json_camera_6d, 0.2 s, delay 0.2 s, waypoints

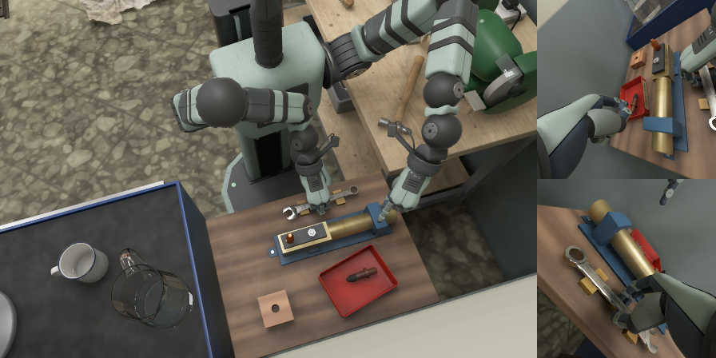R 132 61 975, 5 44 90, 30 85 -43, 16, tips 13 24 104, 20 53 105, 6 53 105, -8 34 52. L 281 53 834, 6 40 91, 47 -82 33, 0, tips 28 -66 79, 24 -90 104, 5 -34 54, -8 -32 49. Base. Camera 937, -6 -41 -91
{"right": {"position": [0.132, 0.061, 0.975], "rotation": [0.952, -0.294, 0.084, 0.301, 0.851, -0.431], "gripper": 0.016, "thumb": [0.013, 0.024, 0.104], "index": [0.020, 0.053, 0.105], "middle": [0.006, 0.053, 0.105], "ring": [-0.008, 0.034, 0.052]}, "left": {"position": [0.281, 0.053, 0.834], "rotation": [-0.880, -0.411, 0.236, 0.471, -0.818, 0.331], "gripper": 0.000, "thumb": [0.028, -0.066, 0.079], "index": [0.024, -0.090, 0.104], "middle": [0.005, -0.034, 0.054], "ring": [-0.008, -0.032, 0.049]}, "base": [0.000, 0.000, 0.000]}

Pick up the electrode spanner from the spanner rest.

{"right": {"position": [0.131, 0.060, 0.973], "rotation": [0.951, -0.298, 0.081, 0.303, 0.850, -0.431], "gripper": 0.018, "thumb": [0.013, 0.024, 0.104], "index": [0.020, 0.054, 0.105], "middle": [0.006, 0.054, 0.105], "ring": [-0.008, 0.034, 0.051]}, "left": {"position": [0.281, 0.053, 0.834], "rotation": [-0.880, -0.411, 0.236, 0.471, -0.818, 0.331], "gripper": 0.000, "thumb": [0.027, -0.066, 0.080], "index": [0.024, -0.094, 0.102], "middle": [0.005, -0.034, 0.054], "ring": [-0.008, -0.032, 0.049]}, "base": [0.000, 0.000, 0.000]}
